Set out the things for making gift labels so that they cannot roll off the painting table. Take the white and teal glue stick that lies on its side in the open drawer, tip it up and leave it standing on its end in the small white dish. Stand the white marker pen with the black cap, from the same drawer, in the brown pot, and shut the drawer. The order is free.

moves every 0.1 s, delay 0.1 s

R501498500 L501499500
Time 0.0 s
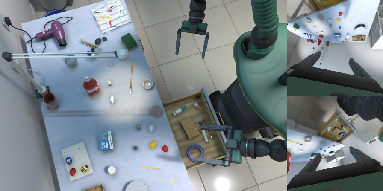C572 R551808396490560421595484475110e598705424 L549770290414549515481497402110e665698315

B498502495
B492507482
L503498499 B484514465
B478521451
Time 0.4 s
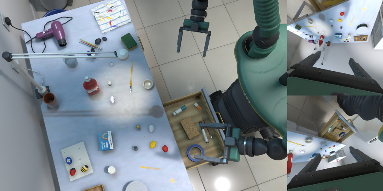C572 R554809400487560421594483472110e602705425 L548771293415549518477497403110e666698314

B474526441
B471528435
B471527435
B475524441
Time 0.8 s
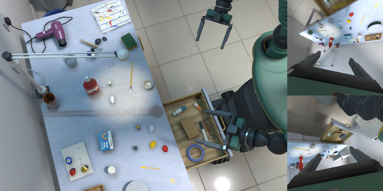C572 R578808412473560425588484455110e627705428 L553770308419549534460497408110e671698308

B480520452
B485513467
B493506485
hold
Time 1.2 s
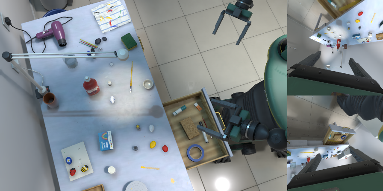C572 R595808418463560429581484444110e648705429 L557770318424549544449497414110e674698303

hold
hold
hold
hold
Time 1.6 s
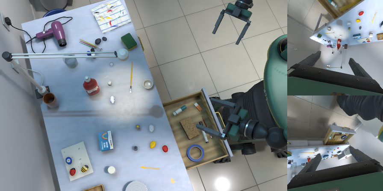C572 R594808419463560429581483444110e648705429 L556771319425549544449497414110e674698303

hold
R501499499
R501499499
hold
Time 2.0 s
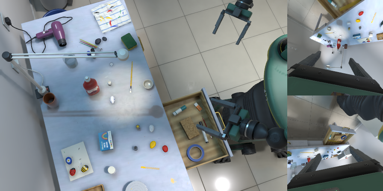C572 R594808418463560429581483444110e648705429 L556771319424549544449497414110e674698303

hold
R497504494501501499460 L503508499499502499460
R492511487503502498460 L506518498497504498460
R486518478505503497460 L509531496495506496460
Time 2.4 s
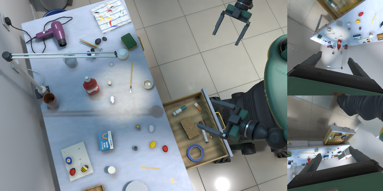C572 R593810417463561430581483443099e648705429 L557773319426550544447496415095e673698303

R482523472507504497460 L511540495493509494460
R479528468508505496460 L514548495492511493460
R477531465509505495468 L515552495492511493466
R476532464509505495500 L516555495492511493500
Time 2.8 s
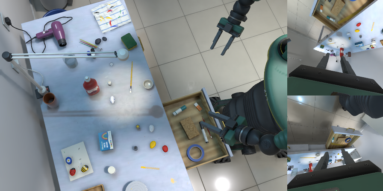C572 R585821405463569438576484438041e644706426 L562791317437561548436493424037e664699300

R476533463509506495500 L516554495491511493500
R477533463510506496500 L516554495491512492500
R477532464510506496500 L515554495491512492500
R477532464509506495500 L515554494491511493500
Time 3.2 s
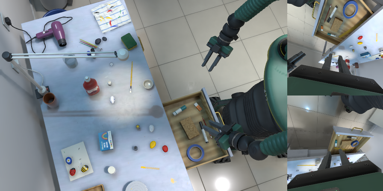C572 R575836390465579450571488430031e633709422 L568815316452573549423492437025e649703296

R477532464509506495500 L516554494491511493500
R478531464509505496500 L516554494490512492500
R478531463509505496500 L516553494490512492500
R478531463509506495500 L516553494491511493500
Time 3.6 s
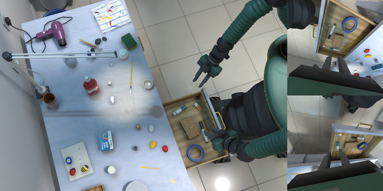C572 R565850375468587463564492424031e618718415 L574839313469583545412493452025e633712293

R478531463510506495500 L516552494491511493500
R479528466509505496500 L515548494491510493500
R481525470508504497500 L513543494492509494500
R485519477506504498500 L511533496494507496500
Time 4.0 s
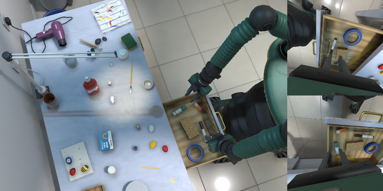C572 R556864360473594477558497419031e606729398 L580861310485591539406498467025e619724293

R489513483504503499500 L508523497496505497500
R494505491 L505510499497503499500
L502502500
R500498501
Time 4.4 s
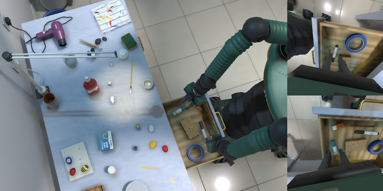C572 R552869353474595483555500417031e602737391 L582869309490593534403500474025e613731293

hold
hold
hold
R501498501 L501498501
R501497501 L501497501
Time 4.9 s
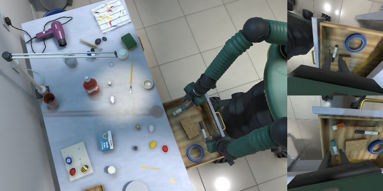C572 R552869354474595483555500417031e602737390 L582869309490593534404499474025e613731294

hold
hold
hold
R500505500 L501504502
R500512500 L500511503
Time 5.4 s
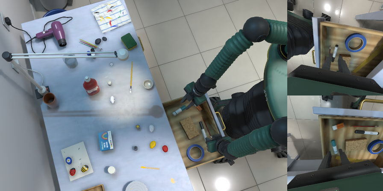C572 R552868354474595483555500417031e602736390 L582869309490593534404499474025e614731294

R499520499 L499519504500500499500
R498525500 L499525505
R498527499500500500500 L499527505e486526496
R499526500 L499525504e488525495
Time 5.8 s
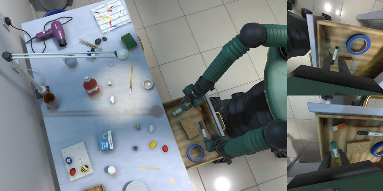C572 R552877353474595483556500417031e600743387 L582877311491594534404501474025e610738292

R500521500 L500520503e491521495
R500515500 L500515502
R500509500 L500509501
R501506501 L501505500
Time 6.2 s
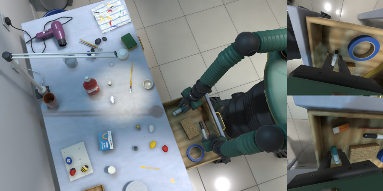C572 R551887353474595483556500417031e597751382 L581887312491594534404501474025e606746290

hold
hold
hold
hold
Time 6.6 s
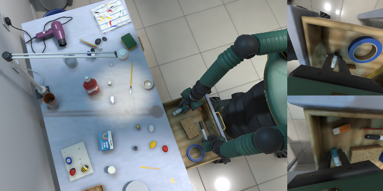C572 R551888353474595483555500417031e597752381 L581888312491594534404500474025e605748289

R500499501500500500484 L501499501501500500485
hold
L501499500500500500500
hold
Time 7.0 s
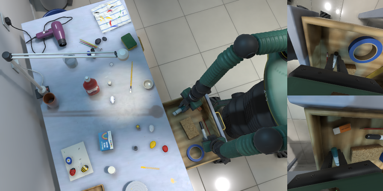C572 R551888353474595483555500417020e597752381 L581888312491593535404501474014e605748289

R501497500 L500498500500500500495
R502493500500500500494 L500495500
R502487500 L501491501
R502479502501500500500 L502485500
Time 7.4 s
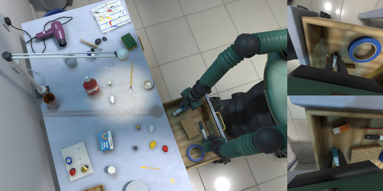C572 R551887353474595483555500417020e597751381 L581887312491593535404501474014e605747290

R502472504502498500500 L501480498499501501500
R500467506505495501500 L500475495498502502500
R497465508508492502500 L499472493496503502500
R492466510513487503500 L497470489494506504500
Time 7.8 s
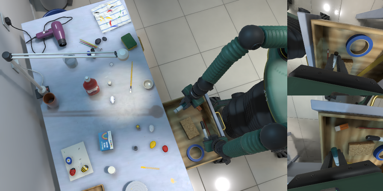C572 R551875355474596487559505420020e600743386 L581879311490594533403498475014e608740291

R487468512518483504500e508486501 L495470486491508506500
R483470513521481505500e508490493 L491471483488511508500
R481472513522480505500e507494489 L489473481486513509500
R480474514522479505500e506496487 L487474480484514510500
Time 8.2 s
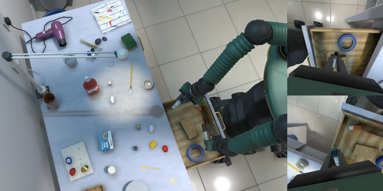C572 R545862360469595505576528441020e603736387 L578867304484596521401486490014e615729296

R480475514522478505500 L486474479483514511500
R480476513523478506500 L486473479483515511500
R480477512523479506500 L487474479483515511500
R480478512523479506500 L487474479483515511500
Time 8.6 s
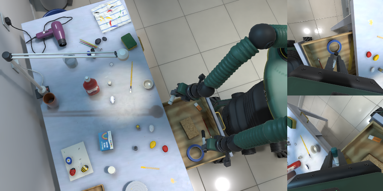C572 R536853365458588523586547480020e606734382 L572856295472596502406472516014e623720298

R479480511522479506500 L486473479483515511500
R479481511522478506500 L485472480484515512500
R479482512522478506500 L485472481484515512500
R480483511522479506500 L485471481483515512500
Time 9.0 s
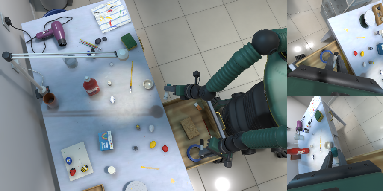C572 R526845370442574534581553524020e608734376 L565845286455588488418464544014e630715290

R480485511522479506500 L486471482483515511500
R479487511523479505500 L486471482483515511500
R480488510522479505500 L486471482483515512500
R480489509522478506500 L485471482483515512500
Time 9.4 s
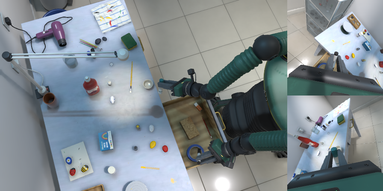C572 R517839375426557535564543564020e609736371 L559833278438575479436466569014e636712286

R480490509522478506500 L486471483484515512500
R480492508522479506500 L486471483484515512500
R481495507521479505500 L487470483483515512500
R483498507519481505500 L487471484483514511500
